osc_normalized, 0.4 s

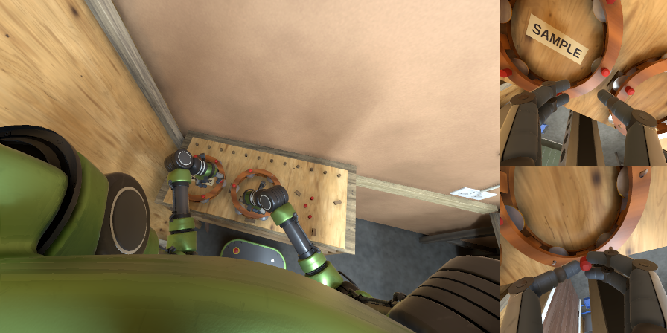R 310 56 96, 0 -1 -100, -18 -98 1, 5, tips 0 -12 129, 12 12 131, -12 8 130. L 368 266 117, 0 0 -100, 41 -91 0, 40, tips 0 29 145, 12 -28 146, -12 -28 146. Base. Camera 92 16 941, 43 11 -90, 24 -97 0

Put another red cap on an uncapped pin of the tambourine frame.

[-0.033, 0.252, -0.115, 0.000, 0.000, 0.000, 0.98, 0.000, 0.000, 0.000, 0.000, 0.000, 0.000, 0.000, 0.000, 0.000, -0.084, 0.098, 0.000, 0.000, 0.000, 0.000, 0.36, 0.000, 0.000, 0.000, 0.000, 0.000, 0.000, 0.000, 0.000, 0.000, 0.000, 0.000, 0.000]
